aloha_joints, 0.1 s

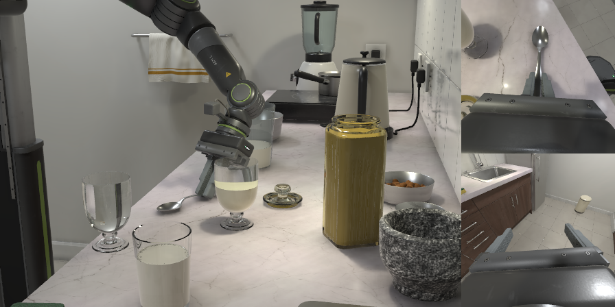R joints 10 21 97 53 -44 140, 616 -246 200, 81 44 -38, 51 -85 11, 110. L joints -24 58 50 -53 56 -108, 226 656 16, 50 -30 -81, -51 -86 0, 13. Torso joints 945. Camera 1315 961 382, -94 -22 -25, -22 97 -1
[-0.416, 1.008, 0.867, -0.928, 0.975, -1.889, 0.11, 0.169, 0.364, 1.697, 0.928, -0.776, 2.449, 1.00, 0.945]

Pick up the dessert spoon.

[-0.433, 1.019, 0.891, -0.918, 0.966, -1.880, 0.00, 0.169, 0.364, 1.697, 0.929, -0.776, 2.449, 1.00, 0.945]
